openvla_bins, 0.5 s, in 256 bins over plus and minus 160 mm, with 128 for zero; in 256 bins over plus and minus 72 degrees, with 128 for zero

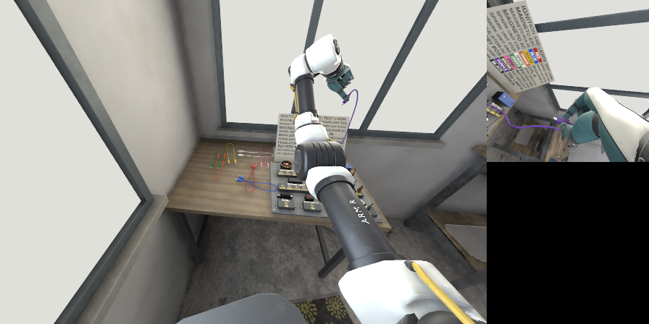R 377 -241 601, 71 62 33, 23 -65 72, 0, tips 15 37 124, 16 58 125, 7 46 62, -10 43 55, -22 42 50. Base. Camera 665, 1 -77 -64

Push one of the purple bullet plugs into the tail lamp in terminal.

128 131 131 128 128 128 1 128 126 129 127 131 129 128 127 129 128 128 128 129 128 129 128 128 128
